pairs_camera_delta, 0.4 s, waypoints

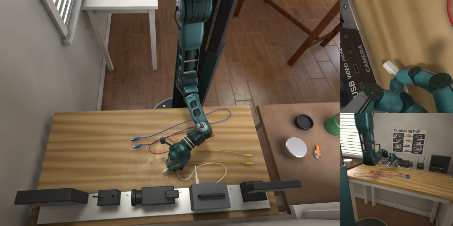R -3 250 900, -42 73 53, 67 -14 73, 13, tips 0 28 104, 8 5 149, -6 3 149. Base. Camera 967, 3 -46 -89

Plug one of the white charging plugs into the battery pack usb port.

position x=+49 y=+13 z=+19 rotation rx=+0.6 ry=-9.7 rz=-19.2 grip=-1 thumb thumb_x=+0 thumb_y=+0 thumb_z=+0 index index_x=-13 index_y=-8 index_z=-9 middle middle_x=+14 middle_y=-8 middle_z=-10 | base forward=+0 left=+0 turn_left=+0.0
